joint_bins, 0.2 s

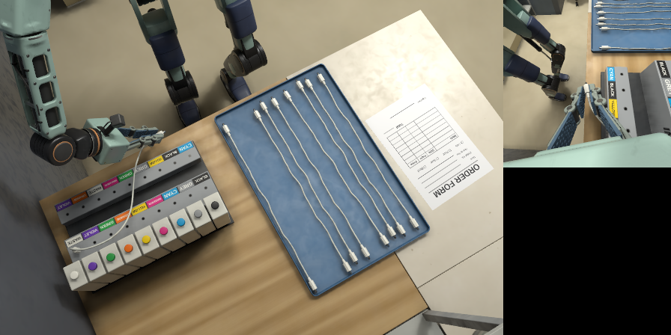R joints 66 71 23 75 -1 70 22, 374 -274 71, -6 65 -76, 96 26 14, 12. Torso joints 391. Base. Camera 827 -225 1160, -23 12 -96, 45 89 0

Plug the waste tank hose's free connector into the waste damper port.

138 118 136 141 120 114 109 0 128 128 128 128
